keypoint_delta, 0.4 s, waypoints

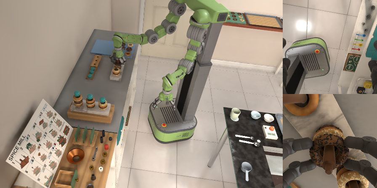R -113 1239 1628, 0 100 0, 81 0 -58, 41, tips 18 -30 131, 18 27 130, -18 28 130, -18 -29 130. L 247 1249 1166, 0 100 0, -100 0 -2, 126, tips 18 74 147, 18 -74 147, -18 -74 147, -18 74 147. Base. Camera 1311, 5 70 72, 100 -7 0

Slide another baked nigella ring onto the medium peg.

R501504500511499492487500509t500502499i500496499m500496499r500505499 L500500500 B500500500
